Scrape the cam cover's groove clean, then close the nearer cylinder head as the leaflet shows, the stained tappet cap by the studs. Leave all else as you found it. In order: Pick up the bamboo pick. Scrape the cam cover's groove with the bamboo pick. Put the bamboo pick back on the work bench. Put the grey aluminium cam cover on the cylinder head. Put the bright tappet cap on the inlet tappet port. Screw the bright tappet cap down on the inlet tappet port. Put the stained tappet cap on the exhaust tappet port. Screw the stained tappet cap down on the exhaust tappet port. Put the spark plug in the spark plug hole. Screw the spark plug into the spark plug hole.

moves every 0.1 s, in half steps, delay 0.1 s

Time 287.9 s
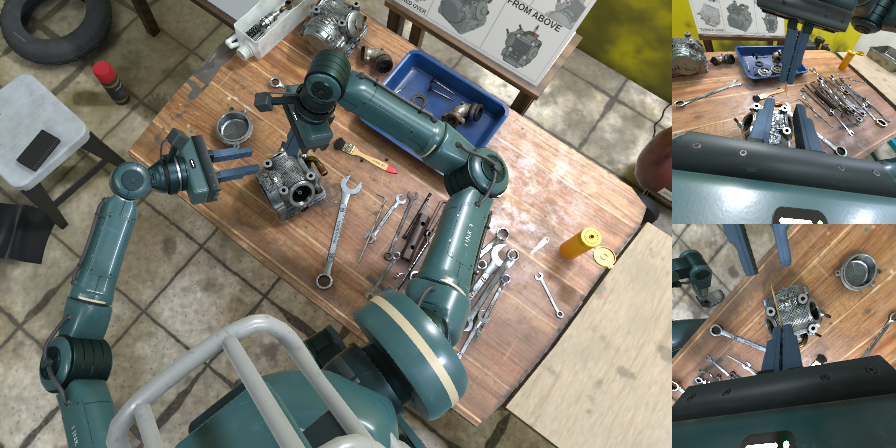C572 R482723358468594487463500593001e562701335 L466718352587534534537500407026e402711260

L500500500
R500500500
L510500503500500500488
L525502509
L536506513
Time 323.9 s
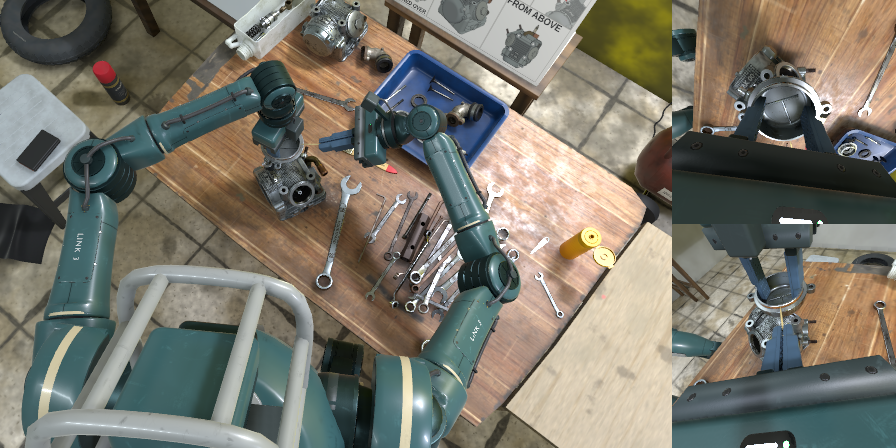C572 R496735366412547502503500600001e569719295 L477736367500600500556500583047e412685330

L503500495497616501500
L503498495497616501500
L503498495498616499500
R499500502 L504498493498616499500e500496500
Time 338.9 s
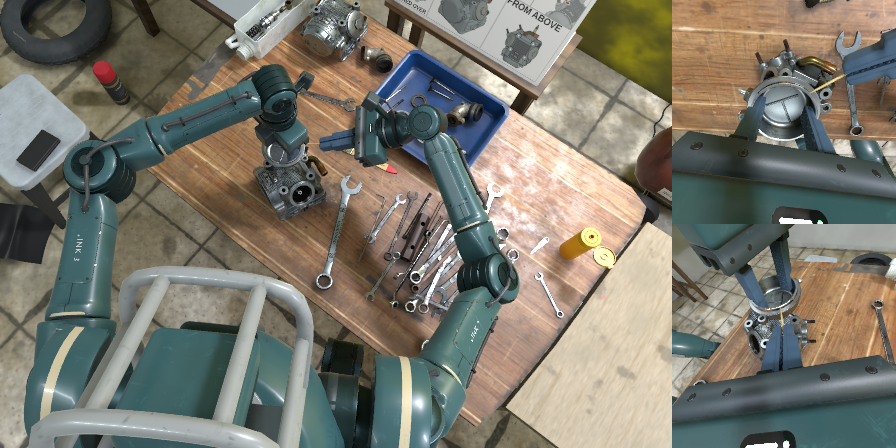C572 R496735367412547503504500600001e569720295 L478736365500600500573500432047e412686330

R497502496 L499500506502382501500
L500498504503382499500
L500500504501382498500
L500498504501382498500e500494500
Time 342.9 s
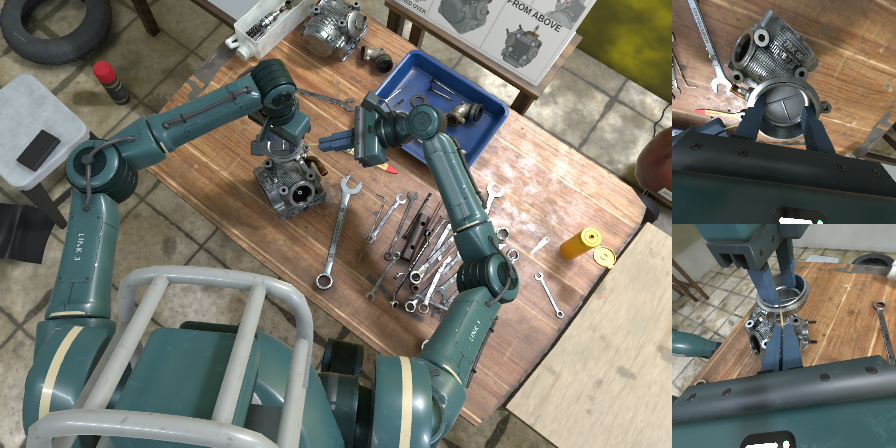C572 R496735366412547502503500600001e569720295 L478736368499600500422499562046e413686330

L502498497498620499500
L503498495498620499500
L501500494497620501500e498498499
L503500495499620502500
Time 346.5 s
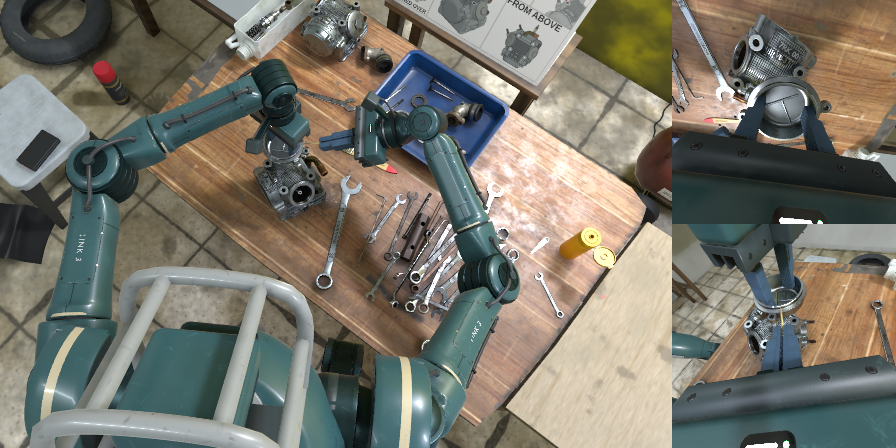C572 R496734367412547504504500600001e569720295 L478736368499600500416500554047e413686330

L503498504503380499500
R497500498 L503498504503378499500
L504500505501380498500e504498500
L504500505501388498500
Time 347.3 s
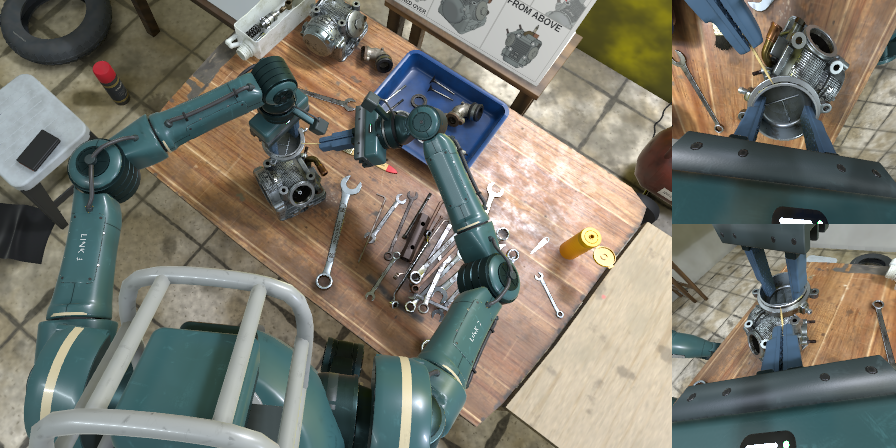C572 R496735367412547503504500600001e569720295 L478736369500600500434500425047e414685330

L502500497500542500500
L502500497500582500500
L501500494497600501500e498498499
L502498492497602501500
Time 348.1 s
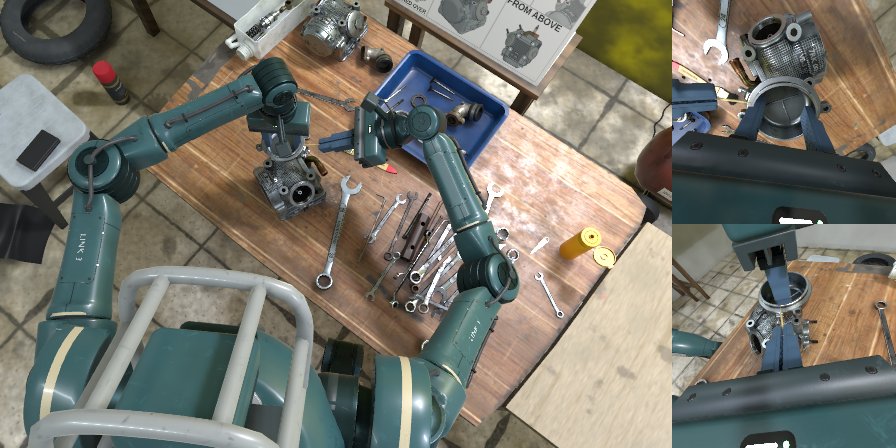C572 R496735366412547502502500600001e569720295 L478736369499600500401499515047e414686330

L503500495498562499500
L503500495
L502498497500506500500
hold
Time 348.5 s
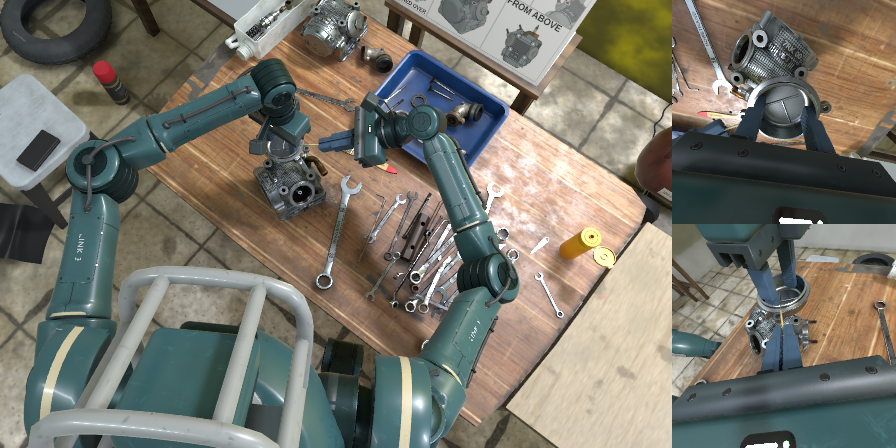C572 R496735366412547502503500600001e569720295 L478736368500600500417500556047e413686330

L502500497500510500500
L502500497497548501500
L502500497497588501500e504496500
R499500502 L503498495498608499500
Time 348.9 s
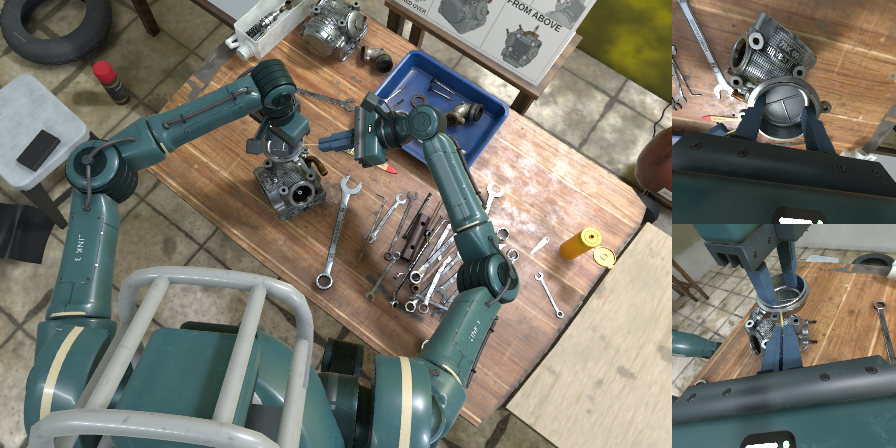C572 R496735366412547502503500600001e569720295 L478736368500600500426500567047e413686330

L501498494498612499500
L501498494500612500500
L503500495499612502500e498498499
L503500495497612501500
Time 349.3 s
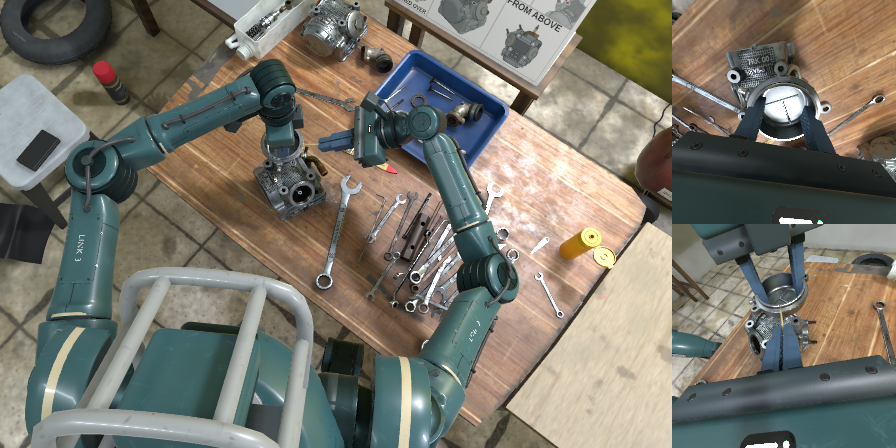C572 R496735366412547502503500600001e569720295 L477736368500600500495500600047e412686330

L503500495498612499500
R497504501 L503504495498612499500
Re502502501 L503500495498612499500e500496500
L503498495497612501500
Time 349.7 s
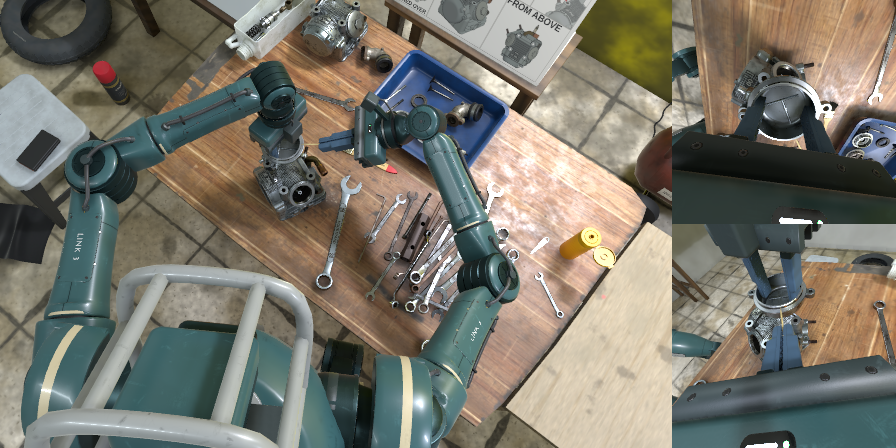C572 R496735366412547503503500600001e569719295 L477736367500600500568500573047e412687330

L503498495499612502500
L504498493498612499500
L504500493498614499500
L504500493498614499500e500496500
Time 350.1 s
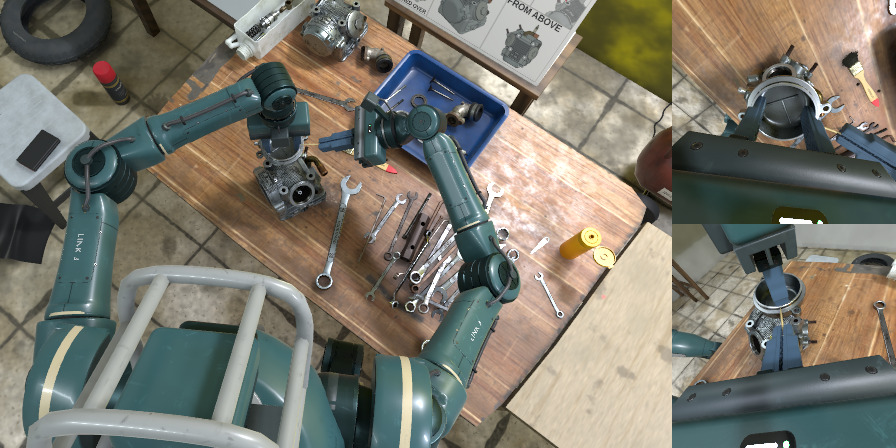C572 R496734366412547502503500600001e569719295 L477736367499600500600501501047e412686330

L504500493498604499500
L505498496498568499500
L504498497
R499500502
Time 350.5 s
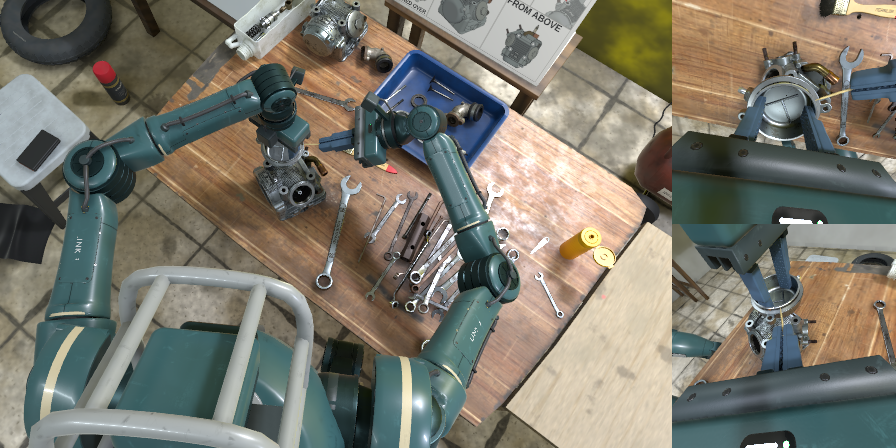C572 R496735366412547502503500600001e569720295 L478736366499600500579501438046e412686330

hold
hold
L503500499500454500500
L502500501500406500500
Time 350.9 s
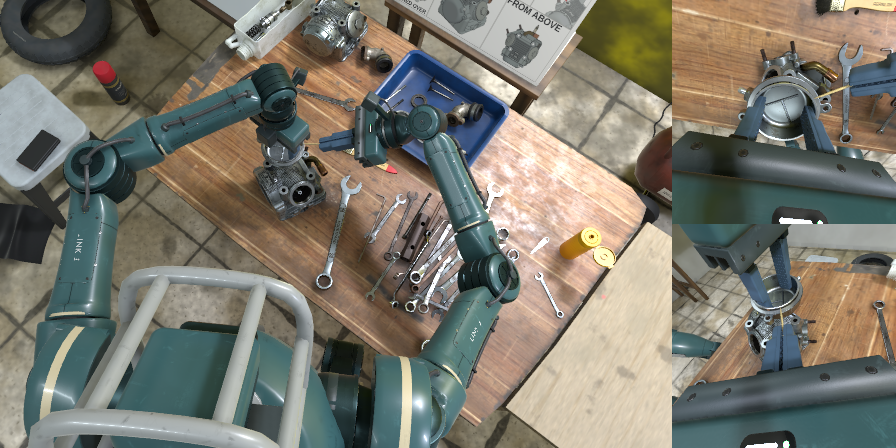C572 R496735366412547503503500600001e569719295 L478736366499600500578500437047e412686330

L500500504503384499500e500496500
L500500504503382499500
L500498504503382499500
L500498504500382500500e503494499
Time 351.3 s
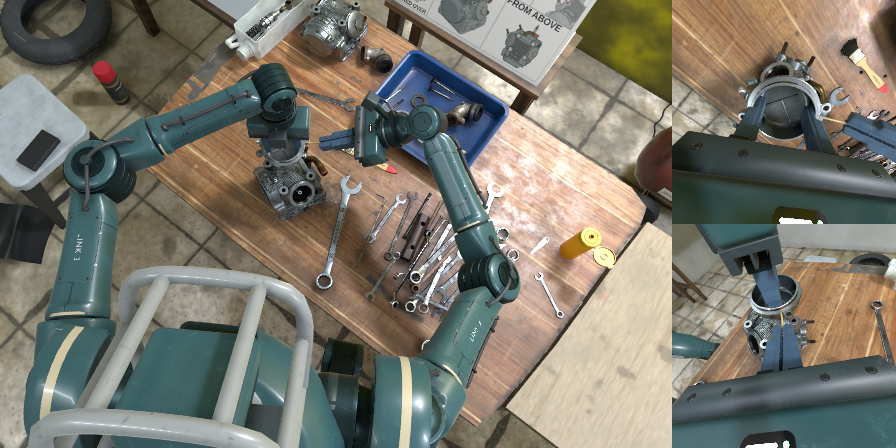C572 R496735367412547504504500600001e569720295 L478736366500600500600500508047e412686330

R497500498 L500500504500382500500
R497500498 L501498503502382501500
L501498503502382501500
L502498501500382500500e504496500
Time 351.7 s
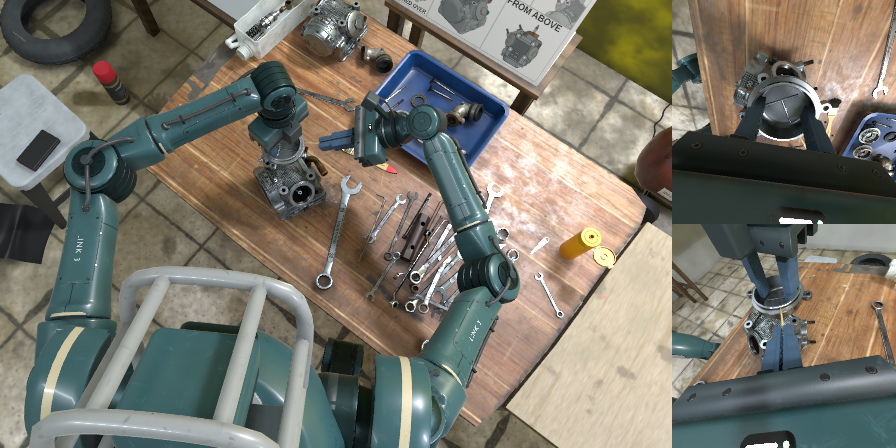C572 R496734367412547503504500600001e569720295 L478736367500600500558500582046e412686330

R497502498 L503500502501382498500
L503500504503390499500
L501500503500430500500
L502498501500474500500
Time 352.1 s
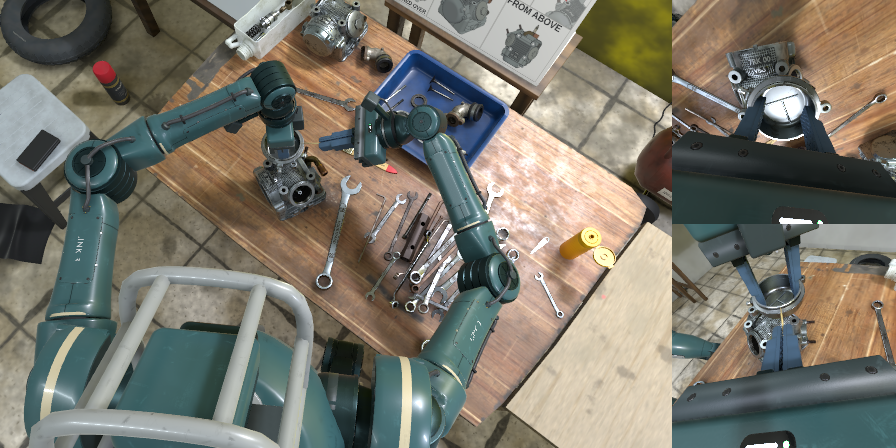C572 R496735367412547503504500600001e569720295 L478736367500600500477500597047e412686330

L503498499500496500500
hold
L503498499500508500500
L503498499500542500500
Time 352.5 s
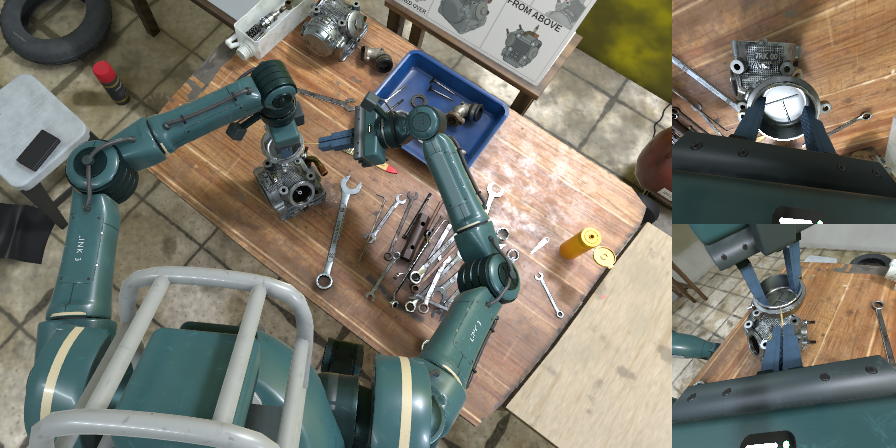C572 R496735367412547503504500600001e569720295 L477736367499600500465500594047e413686330

R498500499 L504498497498578499500e497498498
L503498495498598499500
L503500495498602499500
L503500495498602499500e500498500
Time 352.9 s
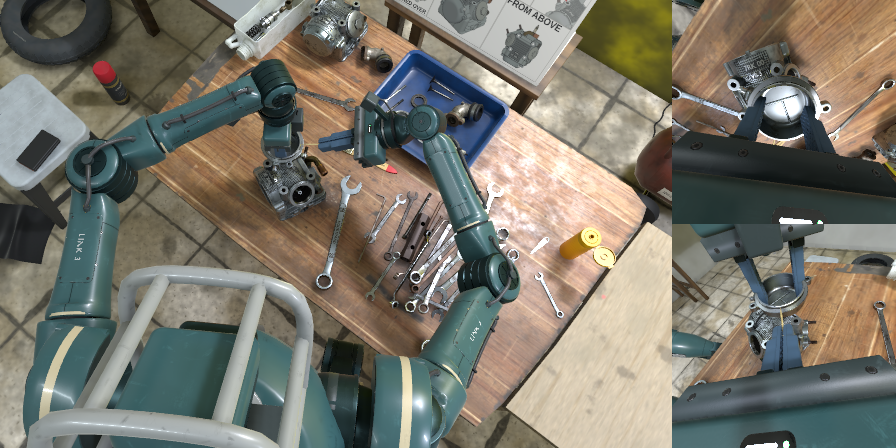C572 R496734366412547503503500600001e569719295 L477736368499600500510500599046e413686330

L503500495498602499500
L503498495500602500500
L503498495498596499500
L503500495498562499500
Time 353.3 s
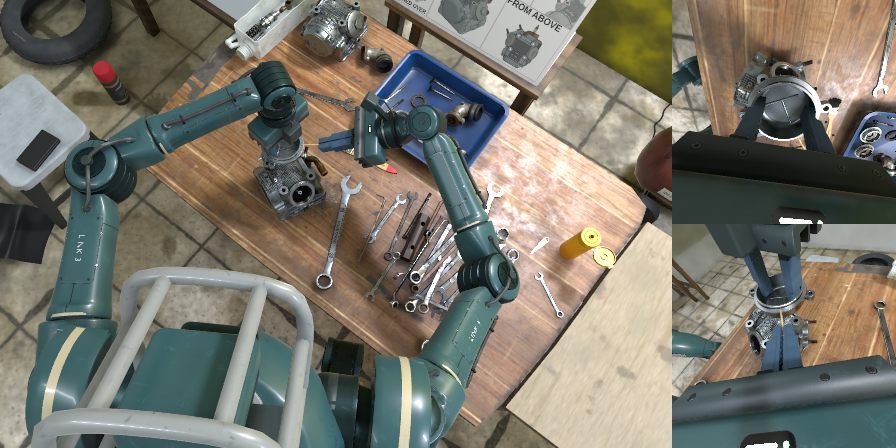C572 R496735366412547502503500600001e569720295 L477736367499600501574500567047e412686330

L502500497498526499500
hold
hold
L504500497500544500500e498496499
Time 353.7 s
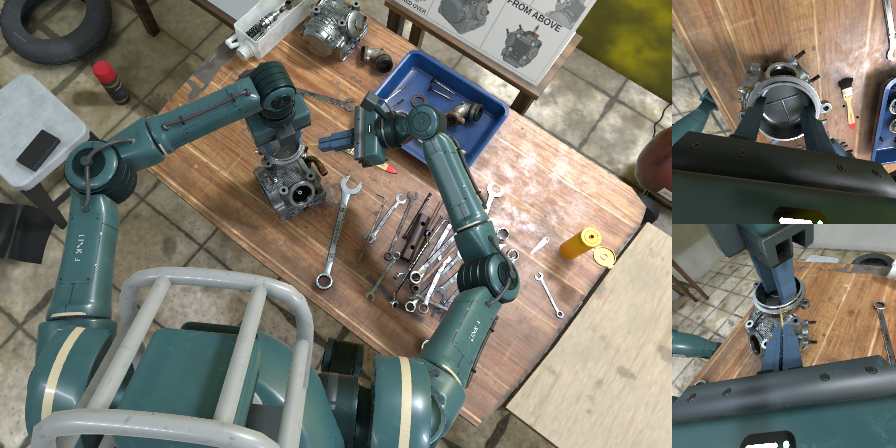C572 R496735366412547502503500600001e569720295 L477736367500600500589500545047e412687330

L505500496500586500500
L504500493498604499500
L504500493497608501500
L503500495497608501500e503494499
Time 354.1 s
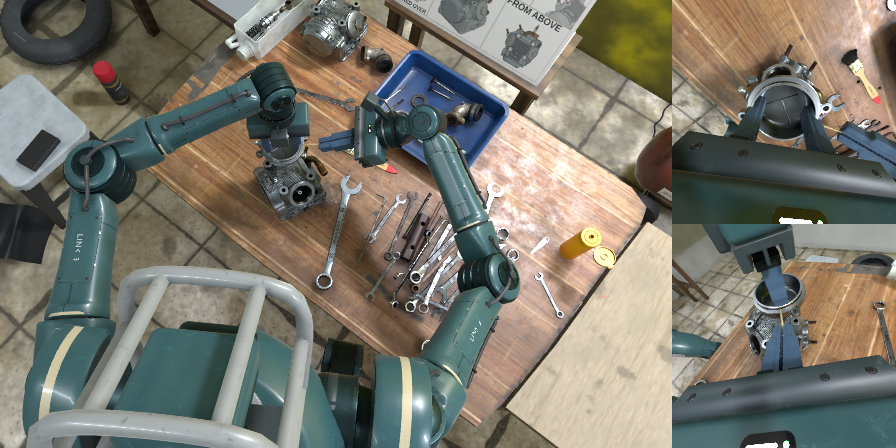C572 R496735366412547502503500600001e569719295 L478736367500600500600500499047e412686330

L504500493498600499500
L505498496498564499500
hold
L505500496
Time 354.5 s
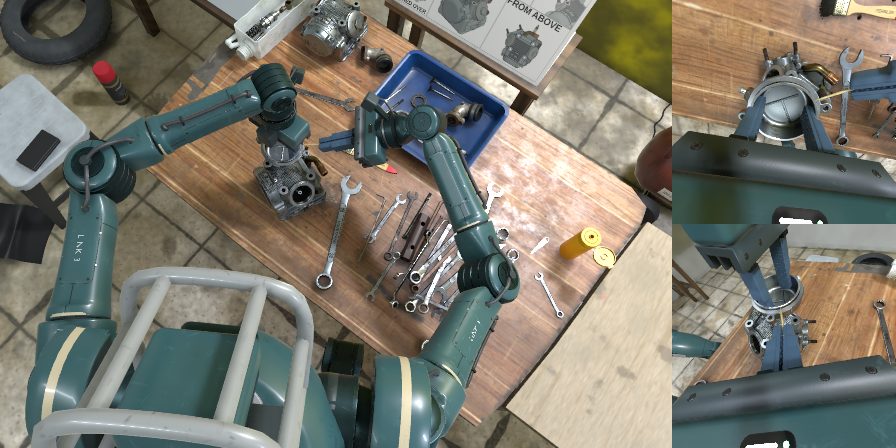C572 R496735366412547502503500600001e569720295 L478736366499600500579501439046e412686330

R499500502
R504500500
R539498499
R579498498 L501500498501496498500
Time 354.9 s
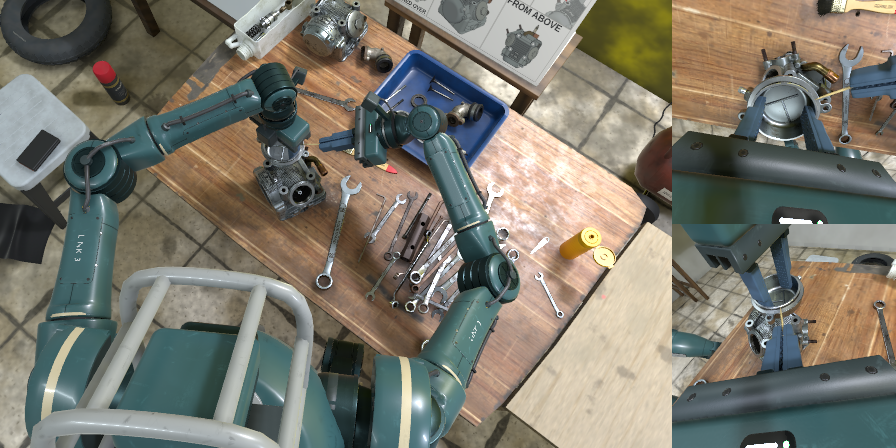C572 R496735366412547502503500600001e569720295 L478736366499600500578500438047e412686330

R600492497 L497500498500460496500
R599486496 L495498497499422493500
R599482496 L495498497498402492500e481502501
R599482496 L497498498495400493500
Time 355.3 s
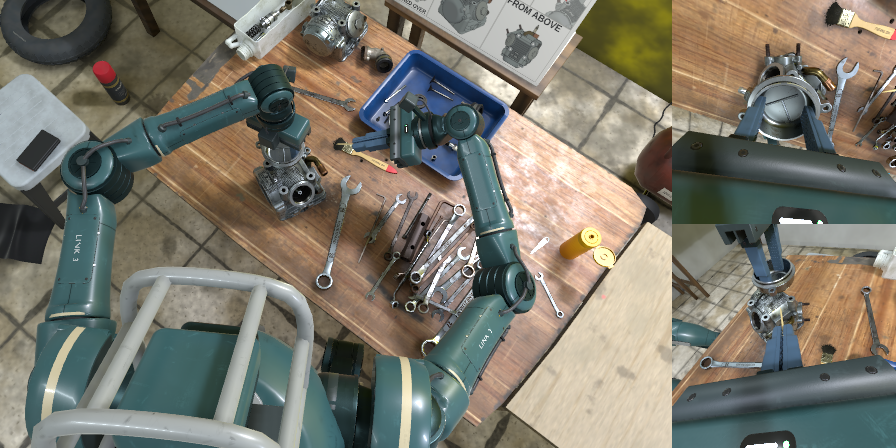C572 R515733366412547503503500600001e576718291 L478736365502600500593498463047e410687330

R599482496 L495498497495398493500
R589486497 L495500497493398492500e479502500
R557488497 L497496498493398492500
L497496498491400492500
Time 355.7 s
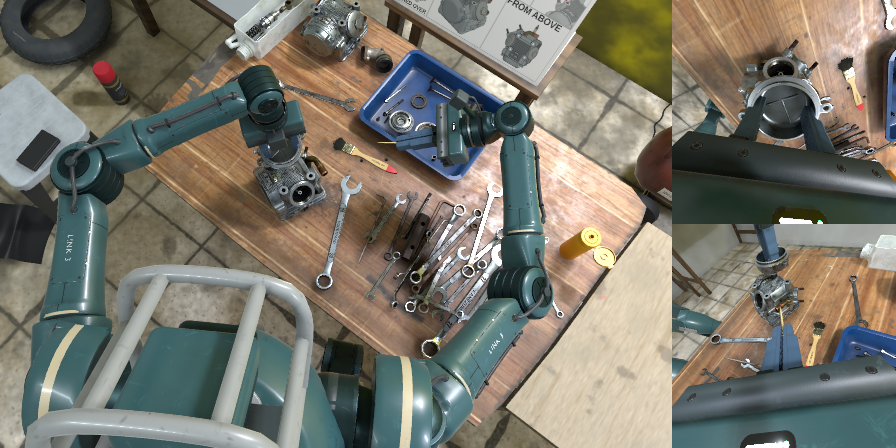C572 R536729365412547503503500600001e580712289 L477736365508600500593492536047e406687330

R500500500 L495496497489400491500
L495498497486398492500e480500498
L497498498484398491500
R500500500 L497496498484400491500
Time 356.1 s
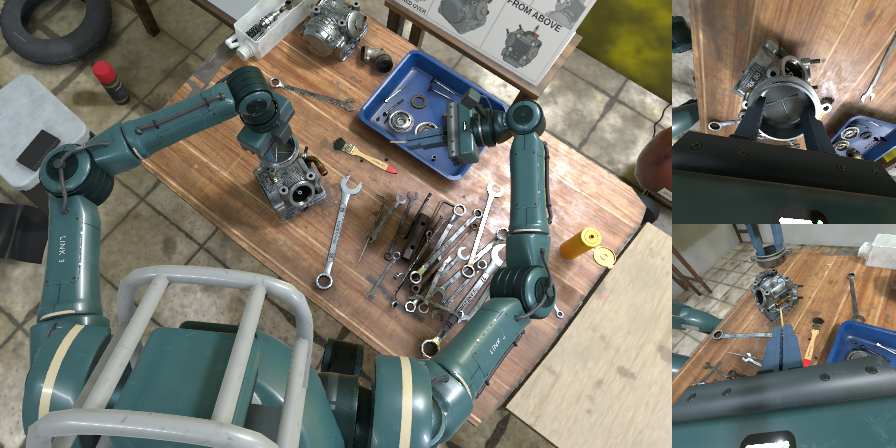C572 R538728365412547503503500600001e580712289 L476735364514599500542494590047e402688329

L495496497482400492500e479500497
L495498497482400492500
L497498498480400491500
L497496498478400490500
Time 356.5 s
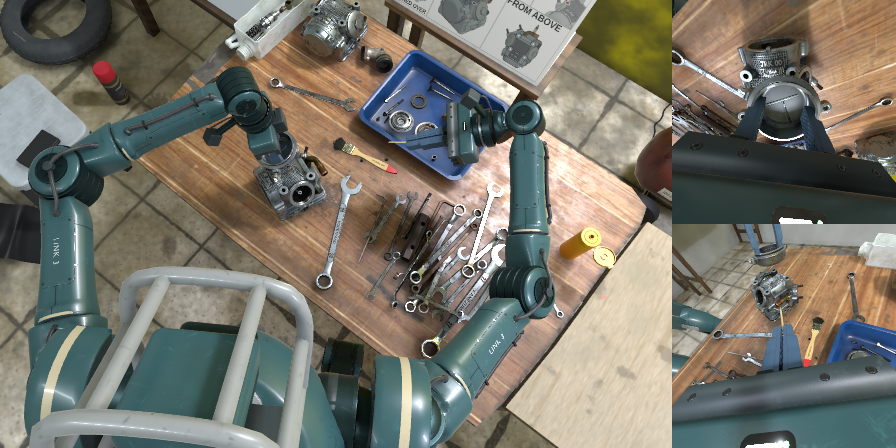C572 R538729365412547503503500600001e580712289 L475735364520598500470506595047e398689328

L495496497475402491500e480498495
L495498497474402493500
L497498498473402492500
L497498498473402492500
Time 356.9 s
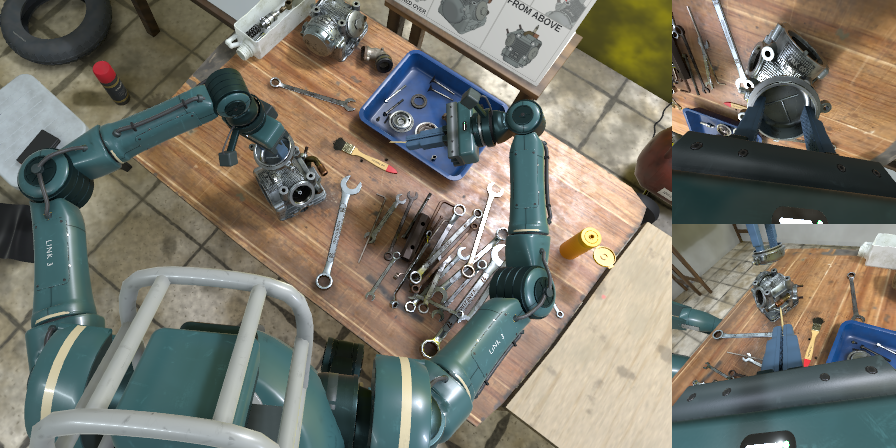C572 R538728365412547503503500600001e580712289 L474734363526596500415523548047e394689327

L497496498471402491500e484502496
L495496497471410491500
L497498496481444494500
hold
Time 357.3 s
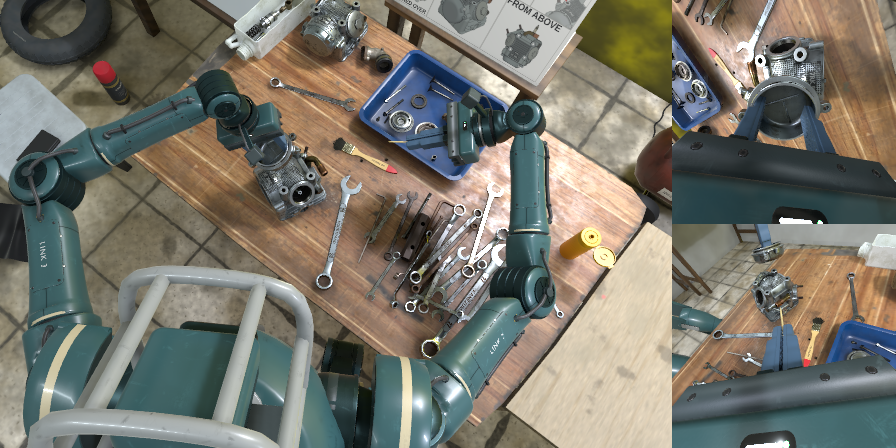C572 R538728365412547503503500600001e580712289 L473733363532595500408532477047e390690326

hold
L500498500500500500500
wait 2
B500500501
B499499508
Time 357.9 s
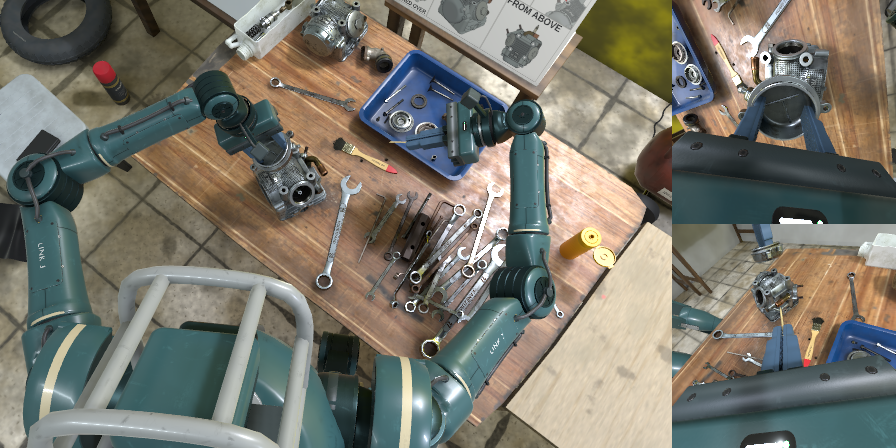C572 R538728365412547503503500600001e580712289 L473734363533594500411532467047e389690326

B497497521
B494494537
B492492550
B491491560
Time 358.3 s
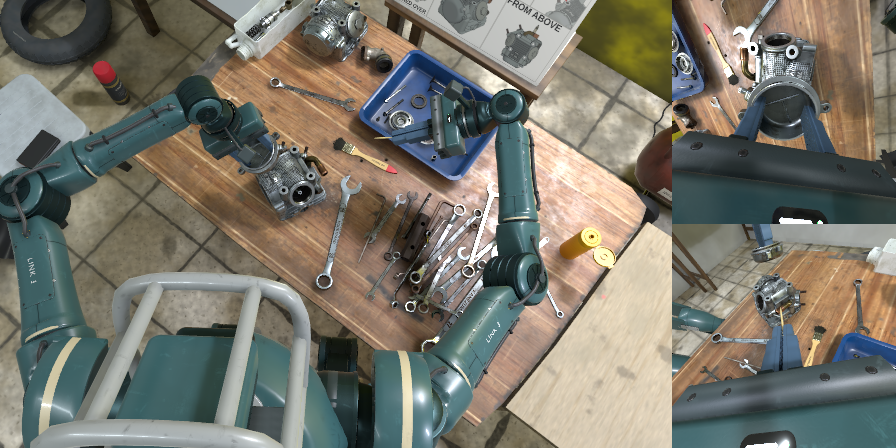C572 R529728368412547496495500600001e578712294 L465734361533594503414531460047e385690320

B490490568
B490489572
B490488573
L500500500 B490489570
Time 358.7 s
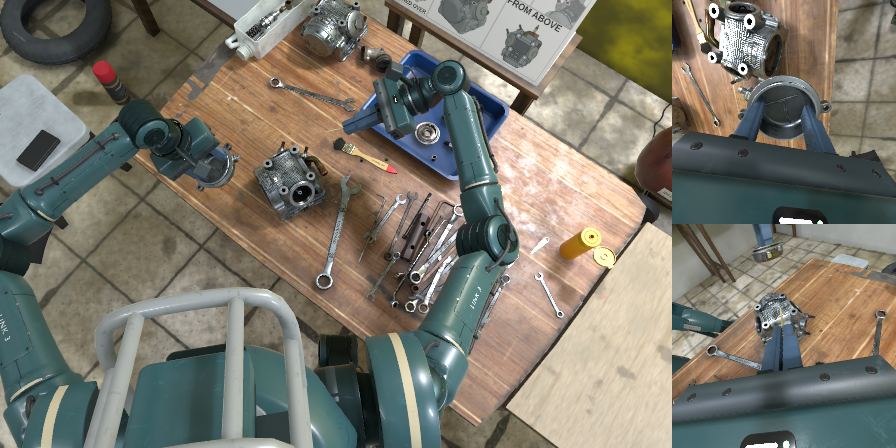C572 R505728373414547478475500597001e568712310 L443733353532594510424532444047e374690298

B490490564
B492492555
B494494543
B496496528
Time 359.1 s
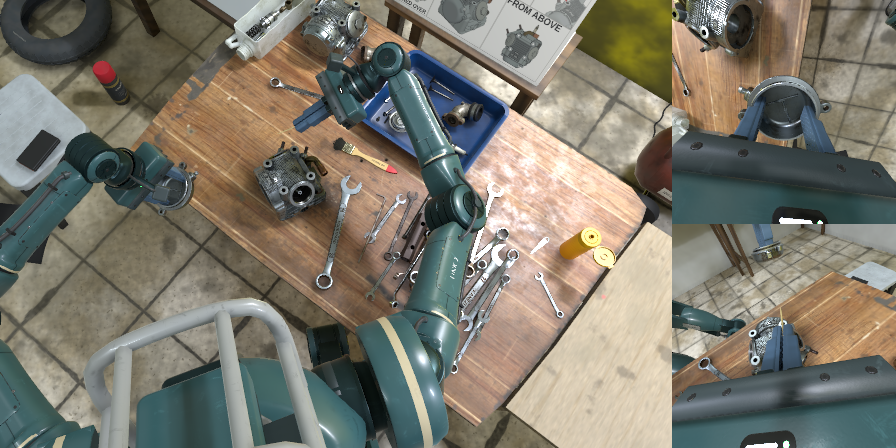C572 R482728373420547463458500591001e555712323 L425733342530594515435532431047e367691274

B498498513
hold
hold
hold
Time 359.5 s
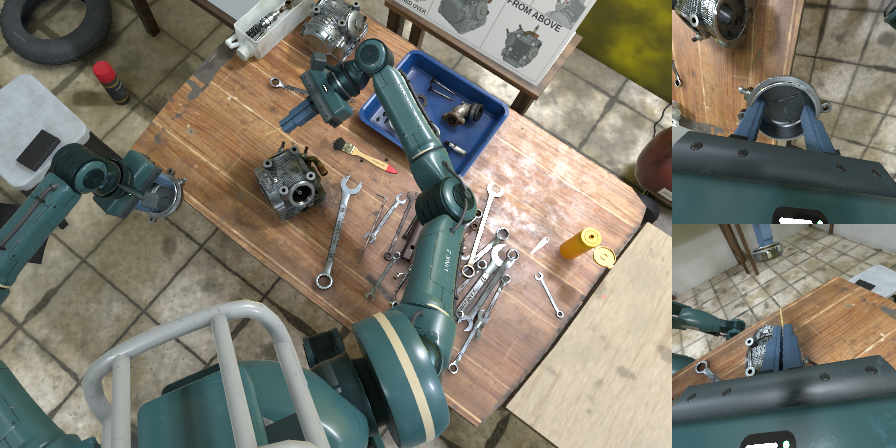C572 R478728373421547460455500589001e551712326 L422734339529594516438532429047e366691267

hold
R544508504499512490500 L500500500
R587518508496524482500
R609522511496528479500
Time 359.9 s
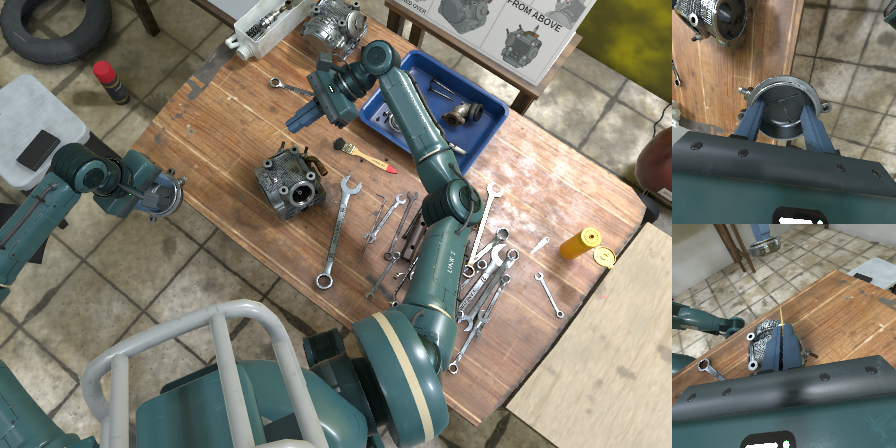C572 R484730373421551464460503592001e554712325 L422734340529594516438532429047e366691267

R606520511496528479500
R606520511497528480500
R609520511497530480500
R607520510496532482500
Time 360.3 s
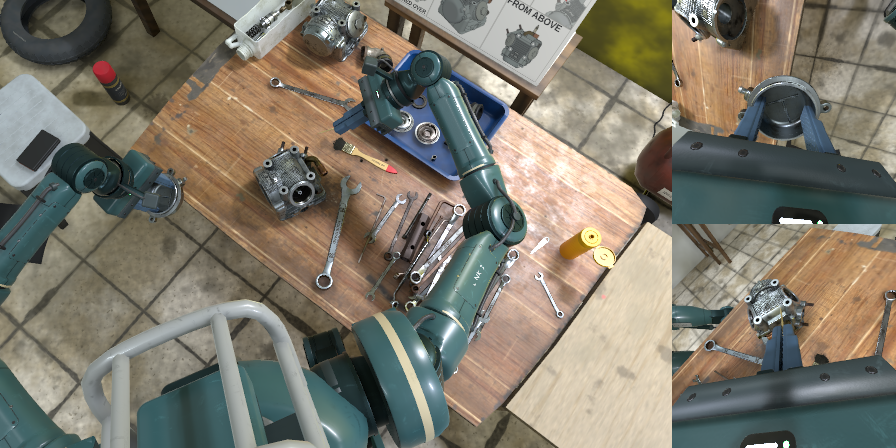C572 R507734375424562480481509598001e571710317 L422734339529594516438532429047e366691267

R607520510497532485500
R607520510497530485500e554470457
R608520512497532485500
R606520511499532486500
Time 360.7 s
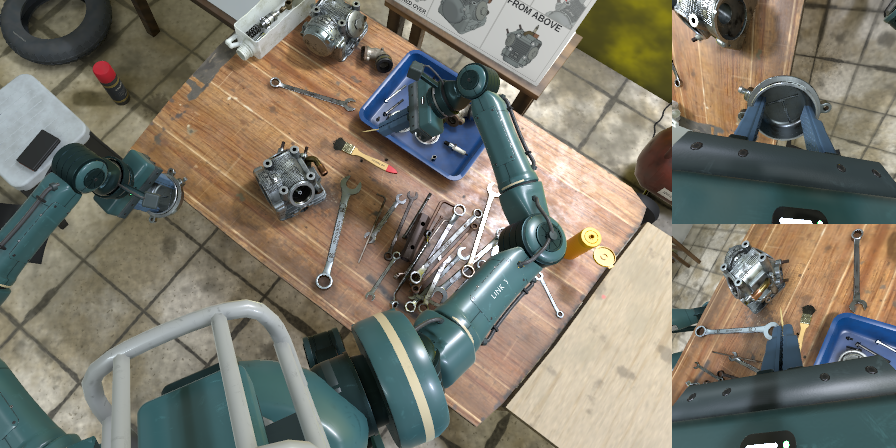C572 R530738377429570495506513599001e584705308 L422734339529594516438532429047e366691267

R607520510501532487500
R609518511500534488500
R609518511500534488500
R609520511501534489500
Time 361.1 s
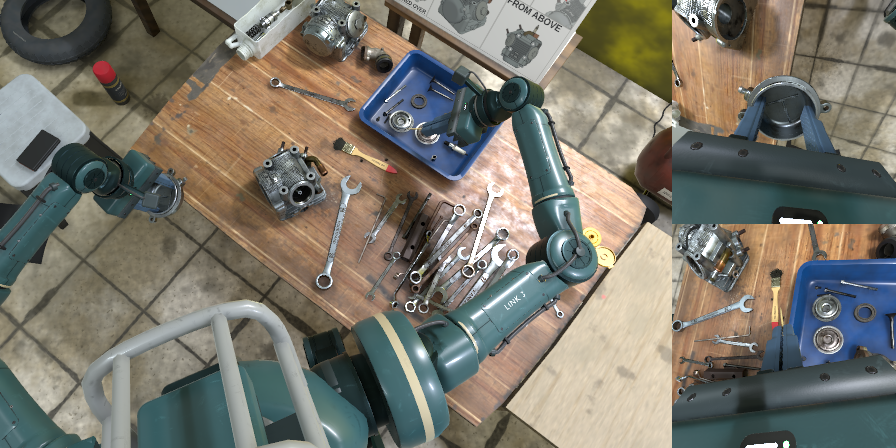C572 R553742380437577512532511594001e592699299 L422734339529594516438532429047e366691267

R607518510500534491500
R609518511502534492500
R609518511502536492500
R610518509504536493500
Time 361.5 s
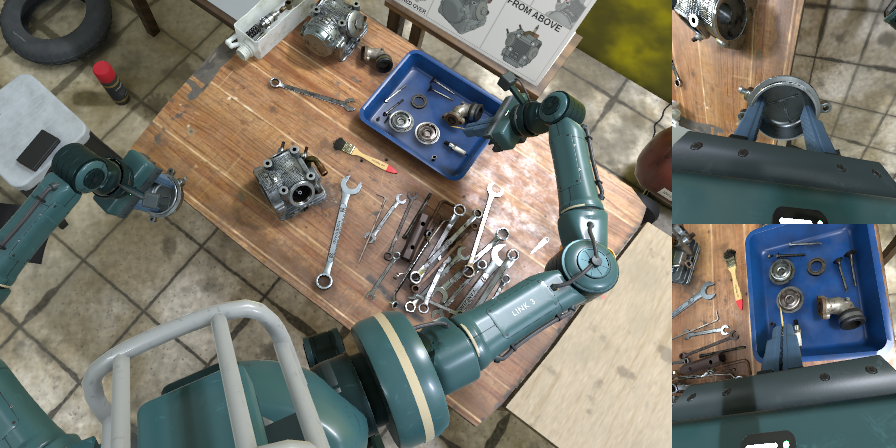C572 R576746382447580528555507583001e597693293 L422734339529594516438532429047e366691267

R610518509503536495500
R610518509505534496500
R607520510506534497500
R601530508506534497500
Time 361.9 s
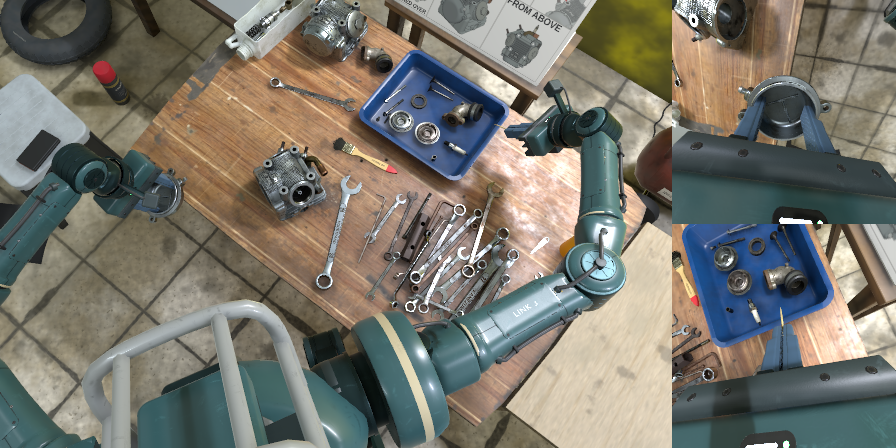C572 R600750384459581542575503566001e598691291 L422734339529594516438532429047e366691267

R587548508505530498500
R554574505503518499500
R520588505501506498500
R503562504
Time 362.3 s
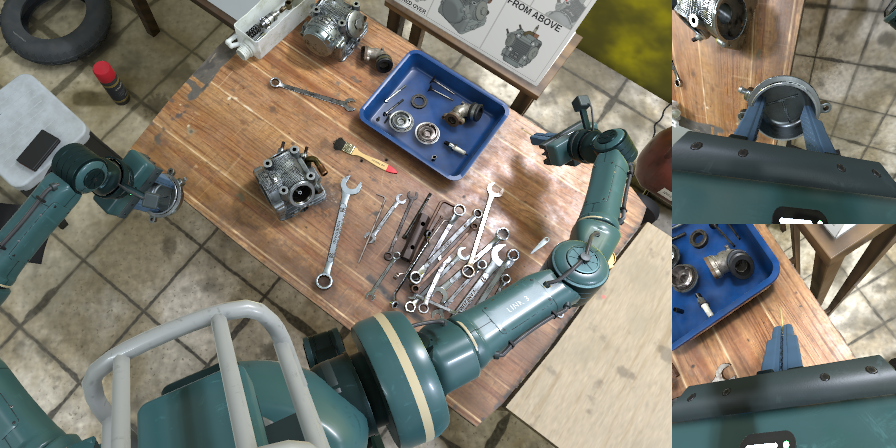C572 R615762385468580551585501552001e596698294 L422734339529594516438532429047e366691267

R500522500
hold
hold
hold
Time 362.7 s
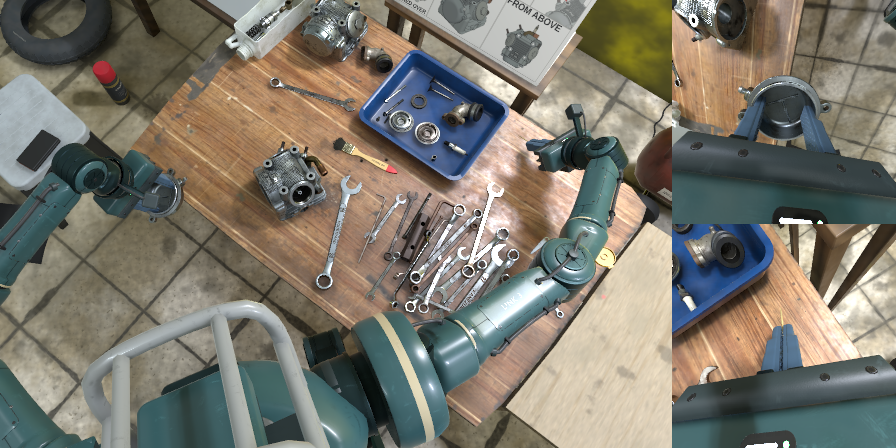C572 R615768385468580551585500552001e593703296 L422734339529594516438532429047e366691267

R498510503500500500507
R496520507
R494524506
R499518502
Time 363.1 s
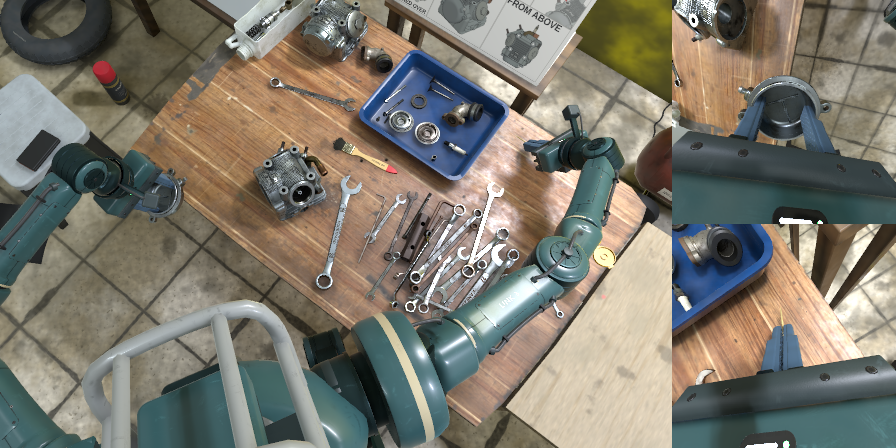C572 R615770386468580551585500552002e592705298 L422734340529594516438531428047e366691267

R500510500500500500507
hold
hold
hold
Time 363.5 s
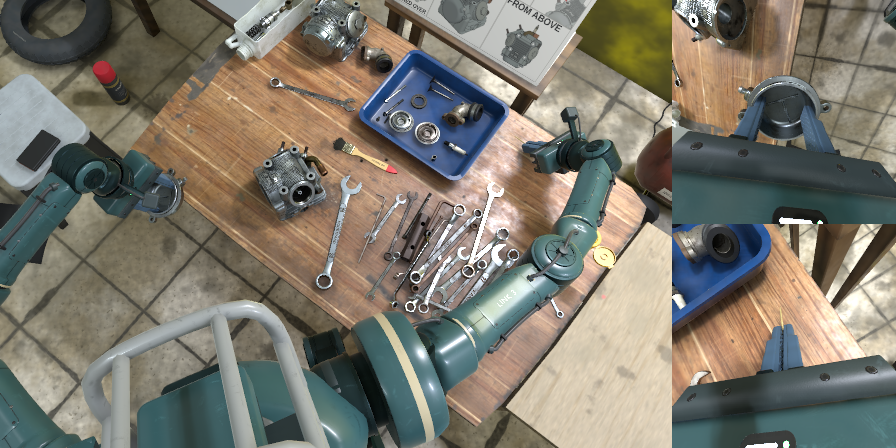C572 R615772386468579552585500552002e591707299 L422734339529594516438532429047e366691267

R500502500498500499540
R500502500498500499540
R500500500500500500540
R500500500500500500540
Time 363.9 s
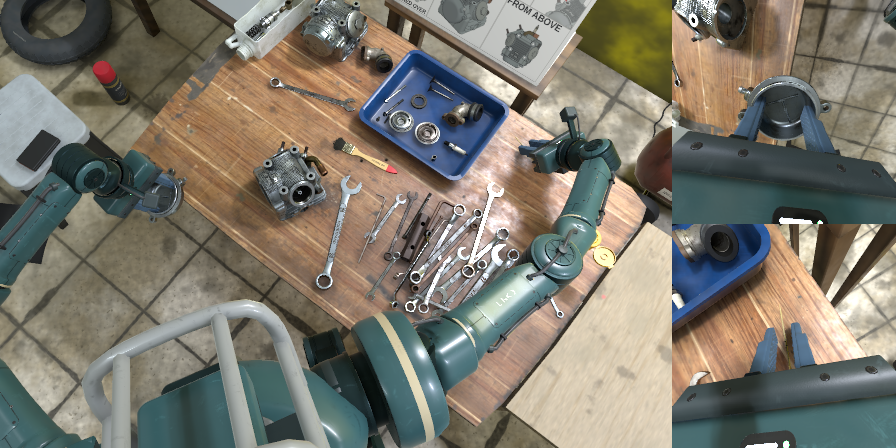C572 R615772386469580551585500552024e590707299 L422734339529594516438531429047e366691267

R500500500500500500540
R500500500500500500540
R500500500500500500540
R500500500500500500540
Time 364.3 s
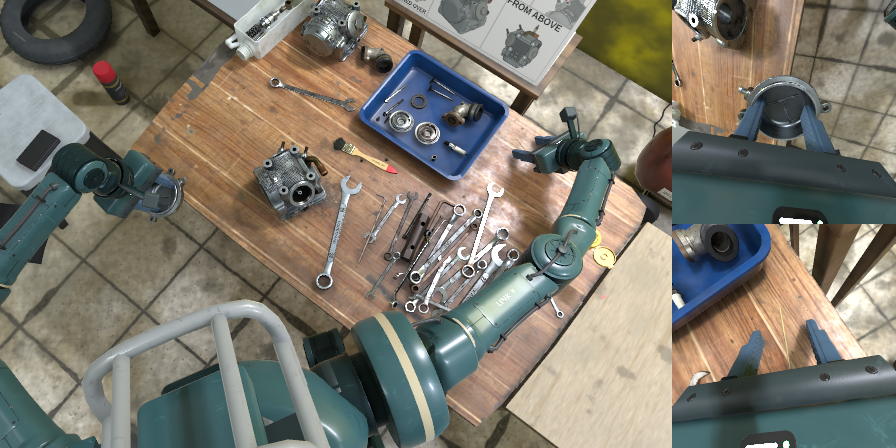C572 R615772386468580551585500552060e590707299 L422734339529594516438532429047e366691267

R500500500500500500539
hold
hold
hold
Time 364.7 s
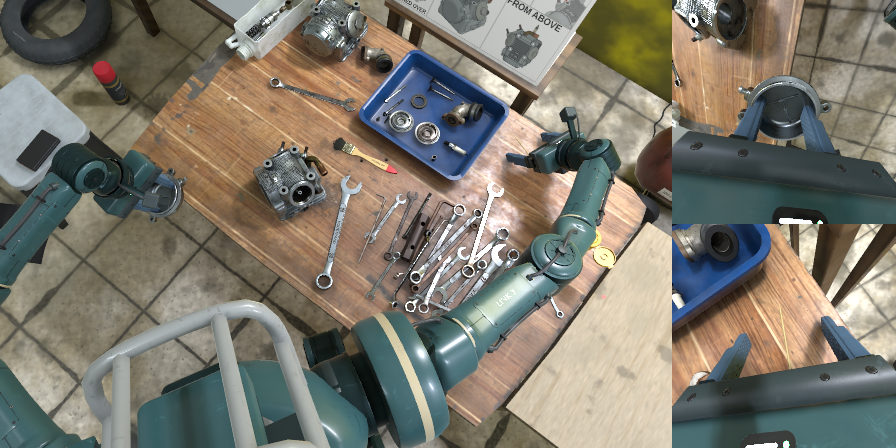C572 R615772386468580551585500552096e590707299 L422734339529594516438532429047e366691267

hold
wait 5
R500492500
R500454500
R497416498
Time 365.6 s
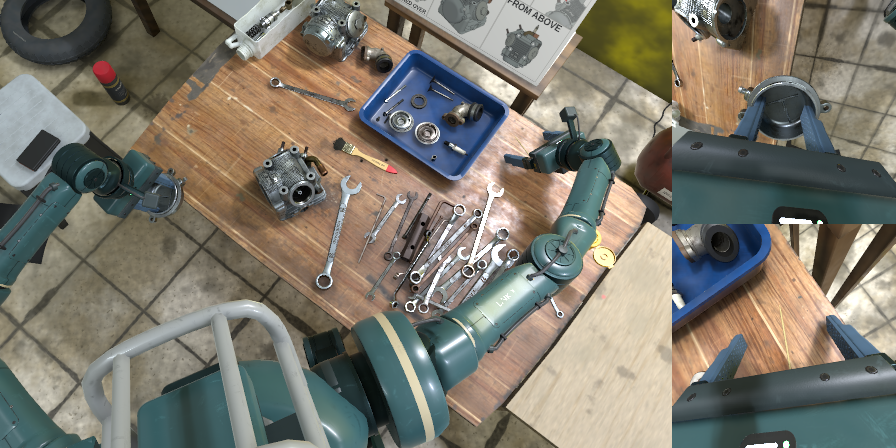C572 R615772386468580551585500552104e591706299 L422734340529594516438531429047e366691267

R474404493500494500500
R442420488498484503500
R416450483495476504500
R399472480494472506500
